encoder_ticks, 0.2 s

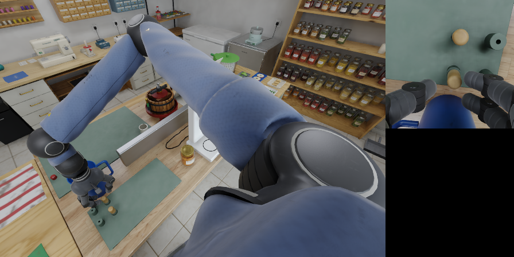R joints 96 19 -117 116 -65 -7 92, 596 -1 93, 1 0 -100, -6 100 0, 32, tips 0 -28 177, 15 27 178, -15 27 178. Torso joints 900. Base. Head -47 46. Camera 113 -63 807, 47 -51 -72, -73 -68 0
3140,2261,718,3373,1306,1974,3090,32,0,-28,177,15,27,178,-15,27,178,900,0,0,2048,1513,2571

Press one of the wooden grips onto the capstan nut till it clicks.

3139,2261,718,3371,1306,1973,3087,33,0,-28,177,15,27,178,-15,27,178,901,0,0,2048,1514,2571
